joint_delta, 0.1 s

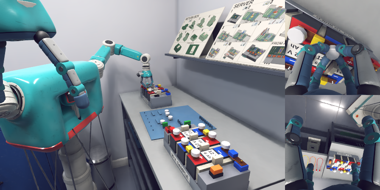R joints 122 88 -86 89 -61 115 121, 387 -418 1275, -1 0 -100, 0 100 0, 126, tips 0 -73 123, 72 0 123, 0 72 123, -72 0 123. L joints 68 121 -87 108 -73 69 -165, 276 605 992, 0 1 -100, -96 -28 0, 20, tips 0 17 122, 16 0 122, 0 -16 122, -17 0 123. Torso joints 459. Base. Camera 587 -578 1341, -27 91 -32, 96 26 -7

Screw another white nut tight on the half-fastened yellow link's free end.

R500500500500500500500500i500500500m500500500r500500500 L499500501501500500506486t500499500i498500499m500502499r502500499 B500500500
